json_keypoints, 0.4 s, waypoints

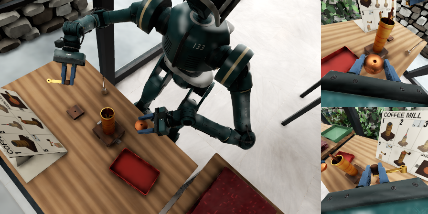R 506 -274 1002, 68 48 -56, 59 -81 1, 20. L 417 50 917, 50 -66 -56, -79 -61 0, 54. Base. Camera 769 242 1754, -49 -19 -85, -60 78 17
{"right": {"points": [425.3, -332.3, 1068.8, 494.6, -257.9, 1002.0, 518.3, -290.5, 1002.4]}, "left": {"points": [356.9, 129.9, 983.5, 388.2, 28.1, 917.0, 446.6, 72.8, 916.7]}, "base": [0.0, 0.0, 0.000]}

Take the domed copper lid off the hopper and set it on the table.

{"right": {"points": [425.2, -332.2, 1069.0, 500.5, -266.1, 1002.3, 512.2, -282.3, 1002.5]}, "left": {"points": [351.4, 182.2, 901.2, 386.1, 83.0, 835.1, 436.8, 121.9, 834.1]}}
